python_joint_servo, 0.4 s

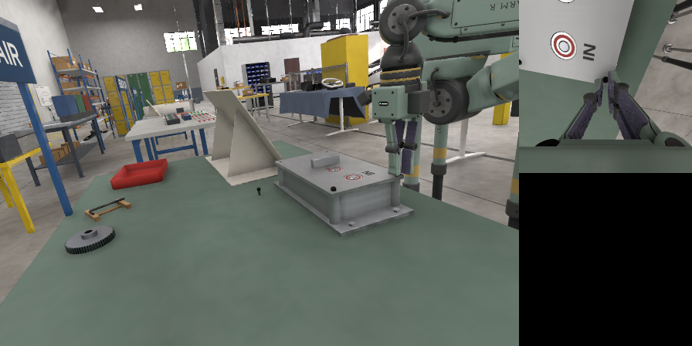R joints -75 110 67 132 60 92 38, 541 10 954, 0 0 -100, -98 18 0, 8. Torso joints 615. Base. Camera 1068 248 1139, -60 -74 -30, -75 65 -12
arm.servo_j([-1.303, 1.919, 1.176, 2.307, 1.052, 1.610, 0.663])
arm.gripper.move(0.008)
torso.move(0.615)
base.move(0.000, 0.000, 0.000)

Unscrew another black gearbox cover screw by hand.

arm.servo_j([-1.326, 1.955, 1.183, 2.325, 1.032, 1.571, -0.282])
arm.gripper.move(0.000)
torso.move(0.616)
